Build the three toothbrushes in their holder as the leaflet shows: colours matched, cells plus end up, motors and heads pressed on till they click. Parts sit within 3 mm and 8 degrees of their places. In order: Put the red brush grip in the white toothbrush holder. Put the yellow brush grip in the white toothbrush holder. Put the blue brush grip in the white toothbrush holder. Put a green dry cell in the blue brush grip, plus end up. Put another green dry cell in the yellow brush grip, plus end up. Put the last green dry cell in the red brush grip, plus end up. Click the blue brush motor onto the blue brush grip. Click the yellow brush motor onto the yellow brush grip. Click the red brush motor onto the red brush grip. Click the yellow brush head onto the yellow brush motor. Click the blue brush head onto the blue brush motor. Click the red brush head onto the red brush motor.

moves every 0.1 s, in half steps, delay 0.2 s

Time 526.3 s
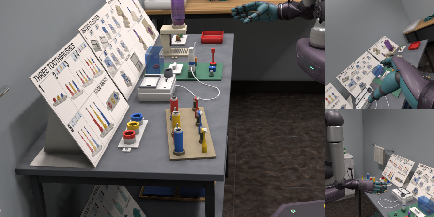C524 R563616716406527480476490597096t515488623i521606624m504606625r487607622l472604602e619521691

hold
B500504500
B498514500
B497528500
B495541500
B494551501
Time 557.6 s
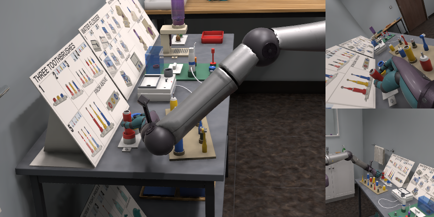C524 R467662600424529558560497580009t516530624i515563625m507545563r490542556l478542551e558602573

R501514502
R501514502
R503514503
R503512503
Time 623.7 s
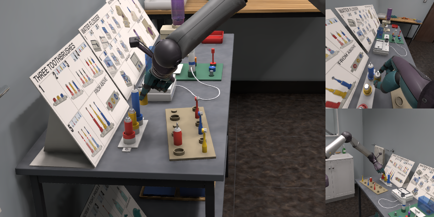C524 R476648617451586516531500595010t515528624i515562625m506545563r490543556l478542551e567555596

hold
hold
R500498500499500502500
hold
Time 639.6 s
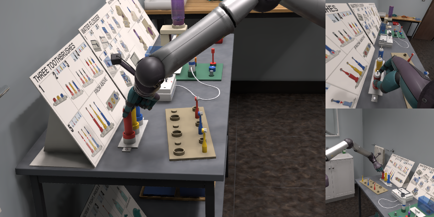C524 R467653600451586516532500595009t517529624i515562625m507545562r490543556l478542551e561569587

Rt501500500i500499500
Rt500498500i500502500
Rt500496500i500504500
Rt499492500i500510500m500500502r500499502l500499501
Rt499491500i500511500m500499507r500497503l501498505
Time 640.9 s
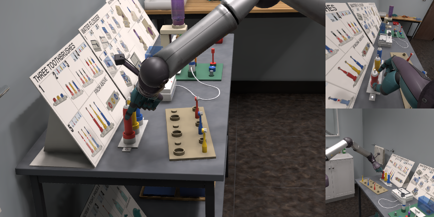C524 R472653598450586515529500596024t515520624i516574625m506544574r490540563l479539559e565561586

R639486452499472498500t500505500
R640490450499472498500t499504500i499496500r500500501
R641498451501470498500
R641508453501468496500t500499500i500499500
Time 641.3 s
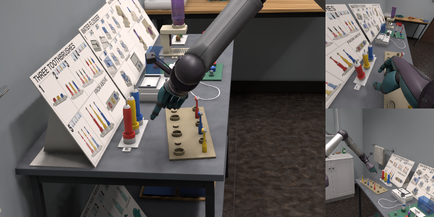C524 R493651590449586507515500599017t515525624i516570625m506543574r490540565l479539559e576544584

R635520459501470496500t501508498i501493498m500500499r500500499
R621532466499472496500t500501500i501500500m500500501r500500501
R599540477499476498500t501508498i501493499m500500499r500500499l500501499
R572538486499482498500t501513496i501487497m500500497r500500497l501500497
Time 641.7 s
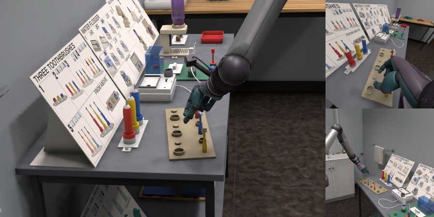C524 R514652582449586499498500600010t515529624i516565624m506543573r490540566l479539559e585536581

R547530494498488499500t502519494i502482494r500500497
Rt499493502i499505502m500500502r500500501l500500501
Rm500500502r500500502l500500502
Rm500500502
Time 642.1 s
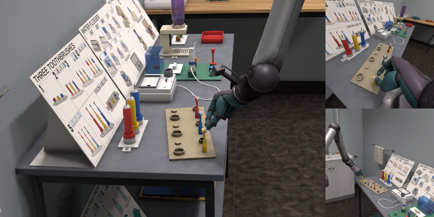C524 R525658579450586494488500599000t516542620i517553621m506543571r490540563l479539557e587536579

Rm500500501r500500501
R501500502
hold
hold
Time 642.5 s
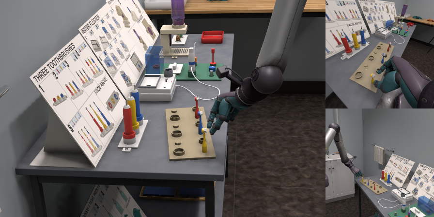C524 R526659579450587493487501599012t515527625i515566626m506543574r490540566l479539559e587536579

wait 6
R491516502502500501500
R481532501t500506500i500493500
R475542502
R475540500500498500500t500506500i500493500
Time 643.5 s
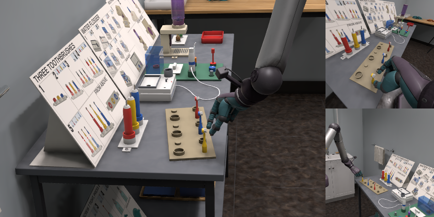C524 R525661579450587494487500599011t515528625i515565626m506543574r490540566l479539559e585538578

R483526502t500505500i501493500
R491514502t500505500i501493500
Rt500505500i501493499
Rt500503499
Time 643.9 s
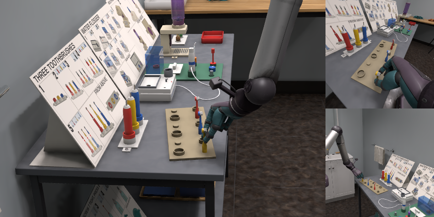C524 R521666579450587493487500599001t515534625i516557627m506543574r490540566l479539559e581542576

Rt501508497i502491496m500500498r500500499l500500499
Rt501513495i502487495m500500497r500500497l501500497
Rt501514495i502486495m500500497
Rm500500497r500500497
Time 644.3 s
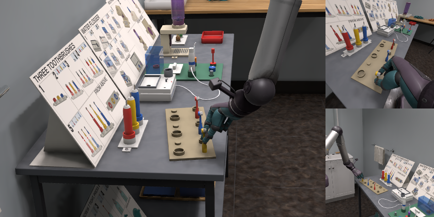C524 R521666579450587493487500599000t515535624i516555626m506543572r490540564l479539557e580542576

Rm500500497r500500497l501501497
Rm500500497
R501496502m500500497r500500497
R501476502m500500497r500500497l500500498
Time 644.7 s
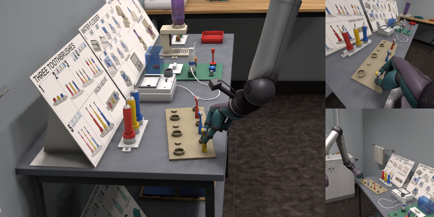C524 R521666579450587493487500599000t515535624i516555626m506543569r490540561l479540555e580542576

R499452504
R483432516500504500500t502513496m500500497r500501498l500500498
R463422531500506500500
R437422551500508500500
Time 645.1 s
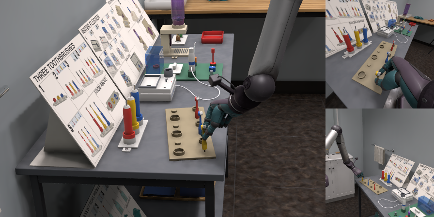C524 R520659580450587494487500599000t515535624i516555626m506544565r490540558l479540552e583539578

R416428567500508500500m500501498r499501499l500501499
R403432578500506500500
R397436582500506500500
R395440584500506500500m500501499r500501499l500501500
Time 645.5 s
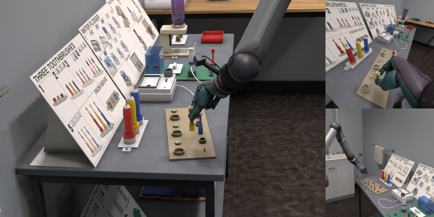C524 R509649588450587496491500600000t515535624i516555626m506544563r490541557l479541551e585535586

R394442586500506500500
R394442586499506502500
R394442586499506502500
R402446579499506502500
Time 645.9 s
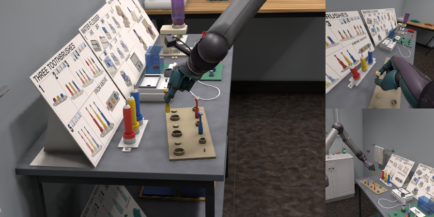C524 R490639603451587498495500600000t515535624i516555626m506545563r490542556l478541551e583536594

R413452572e469528529
R431462556500504500500
R450472540
R471482523
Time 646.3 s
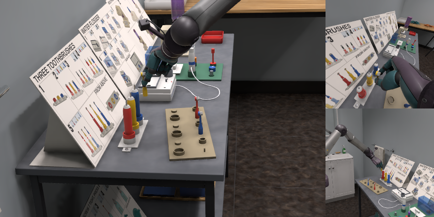C524 R476632614451587499497500600000t515535624i516555626m506545563r490542556l478541551e578540599

R486490513
hold
R501498502501500502500
hold
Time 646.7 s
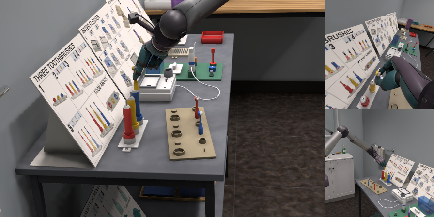C524 R473630616451587499498500600000t515535624i516555626m506545563r490542556l478541551e577541601

hold
hold
hold
hold
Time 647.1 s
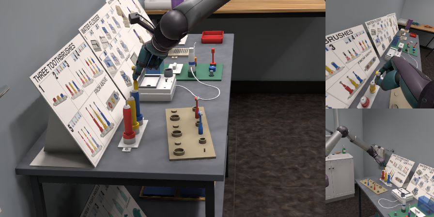C524 R473630616450587499498499600000t515535624i516555626m506545563r490542556l478541551e577541600

hold
hold
R502498501
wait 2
R500500500
R496500501500502500500
R492502500
R487502501500504500500
R487504501
R487504501499504502500
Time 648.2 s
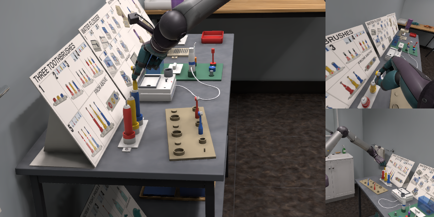C524 R472631616450587500499499600000t515535624i516555626m506545563r490542556l478541551e576542600

R488502499
R490502499499504502500
R492502500
R496504501
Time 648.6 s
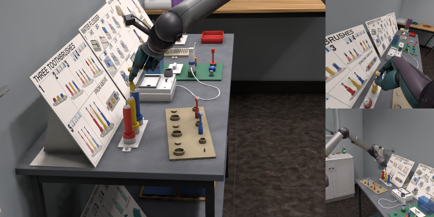C524 R470632615450586501500500600000t515535624i516555626m506545563r490542556l478541551e574544600

hold
R502504501
R502506501
R502508501
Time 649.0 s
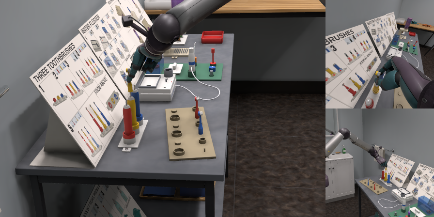C524 R469632615449586501502500600000t515535624i516555626m506545563r490542556l478541551e573545600

R502508501
hold
Rt503513496r500501499
hold
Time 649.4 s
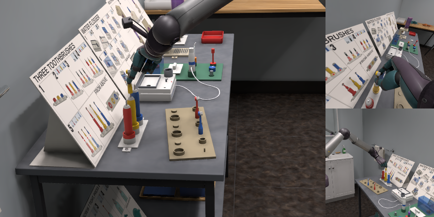C524 R469633615449586501502500600000t515535624i516555626m506545563r490542556l478541551e573546599

hold
hold
R501504502
R501508502
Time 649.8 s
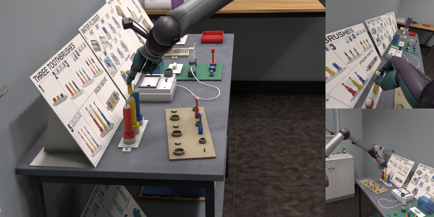C524 R469634615449586501502500600000t516535624i516555626m506545563r490543556l478542551e573546599

R501512502
R502514501
R502516501
R502518499
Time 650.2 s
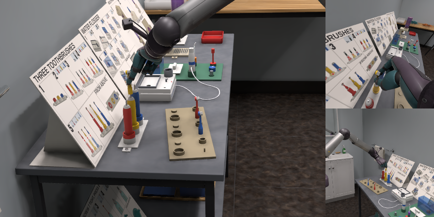C524 R469634616449586501502500600000t517535624i516554626m506545563r490543556l478542551e572547599

R502516501
R502518499
R502520501t500513496
R502522499
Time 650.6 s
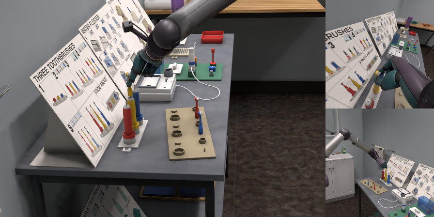C524 R469636616449586501502499600000t517535624i516554626m506545563r490543556l478542551e572547599

R502522499
R502522499
hold
hold
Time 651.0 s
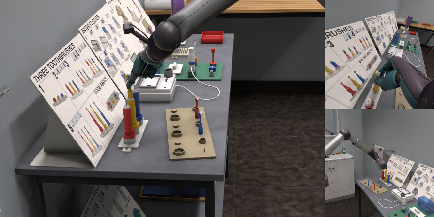C524 R469637616449586501502499600000t517535624i516554626m506545563r490543556l478542551e571548599

R502510501t498513496
R502506501
R502502501
R502500501
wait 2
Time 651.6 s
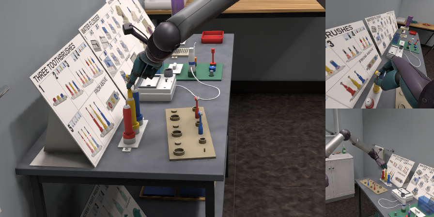C524 R469637616449586501502499600000t516535625i516554626m506545563r490543556l478542551e571548599

hold
R504500499
R502498499500498500500
R502496501500490500500
